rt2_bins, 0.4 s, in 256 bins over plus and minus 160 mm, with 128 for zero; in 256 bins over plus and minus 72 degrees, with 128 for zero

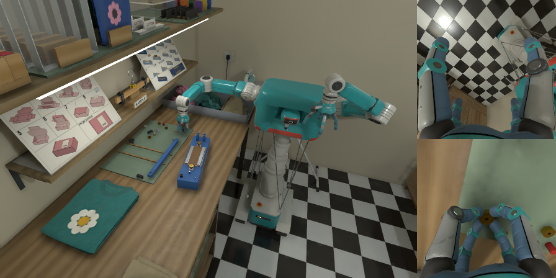R 260 -655 854, 0 -1 -100, -43 -91 1, 17, tips 0 -15 122, 15 0 122, 0 15 122, -15 0 123. L 399 131 1164, 1 0 -100, 0 -100 0, 126, tips 0 73 123, 73 0 123, 0 -73 123, -73 0 123. Base. Camera 1523 -80 1773, -78 -24 -58, -32 95 4

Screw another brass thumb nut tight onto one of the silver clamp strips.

0 157 164 173 128 128 128 252 128 128 128 128 128 128 128 128 128 128 128 128 128 128 128 128 128 128 0 128 128 128 128 128 128 128 128 128 128 128 128 128 128 128
